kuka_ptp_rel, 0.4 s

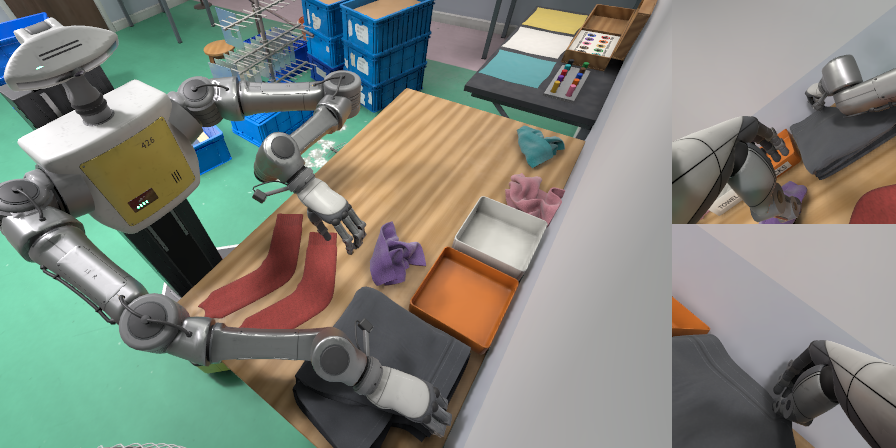R joints 73 15 -68 41 19 -30 65, 953 -16 859, 46 9 -88, 87 16 47, 4, tips 17 41 134, 25 61 135, 7 61 135, -11 62 131. L joints 70 59 -65 134 35 -90 89, 622 142 973, 26 0 -97, -97 0 -26, 59, tips 12 -13 134, 25 -89 135, 6 -88 136, -12 -90 131. Torso joints 604. Base. Camera 927 -198 1601, -42 47 -78, 80 60 -7

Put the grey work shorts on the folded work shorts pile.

R: PTP_REL {A1 -1.30, A2 1.53, A3 0.50, A4 1.42, A5 -0.72, A6 0.49, A7 -0.11}
R: GRIP(5.7)
R: SET_thumb({thumb_x 0.0, thumb_y -1.0, thumb_z -0.3})
L: PTP_REL {A1 -0.02, A2 0.01, A3 0.00, A4 -0.04, A5 0.00, A6 0.05, A7 -0.02}
L: GRIP(59.9)
